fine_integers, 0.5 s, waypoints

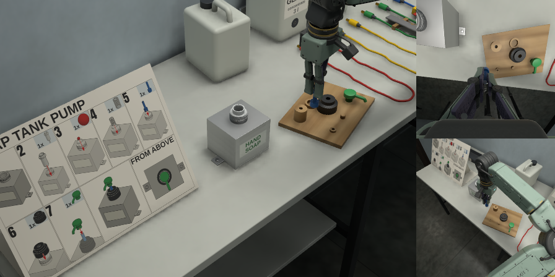R 615 231 155, -1 0 -100, 12 -99 0, 6. Camera -77 1159 1001, 57 -49 -66, -66 -75 -2
61499,23129,15463,31357,1876,-139,621

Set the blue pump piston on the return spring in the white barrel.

68384,34880,18750,31367,2424,-18,401
